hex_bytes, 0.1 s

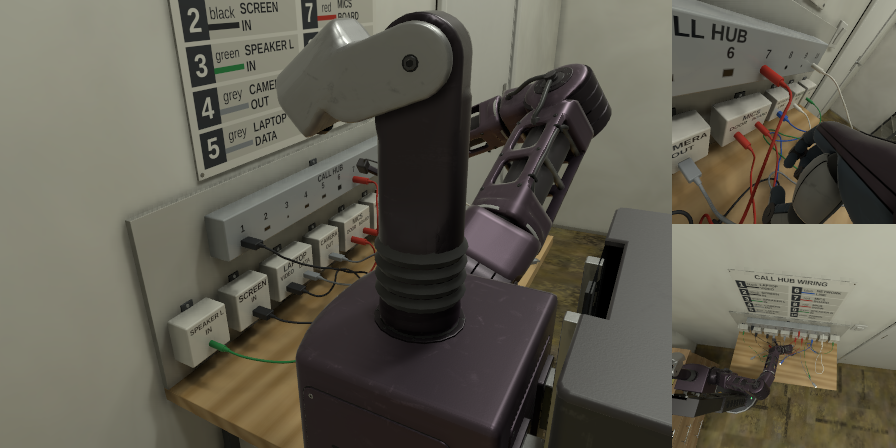R 83 405 944, -27 96 7, 27 0 96, 12, tips 14 22 91, 14 57 91, 5 36 62, -8 34 55, -18 33 50. Base. Camera 1422, -2 40 92, 100 5 0

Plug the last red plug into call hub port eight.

8666BD8B28597EC687D7E800800800800800800800800800800800800800800800800800800
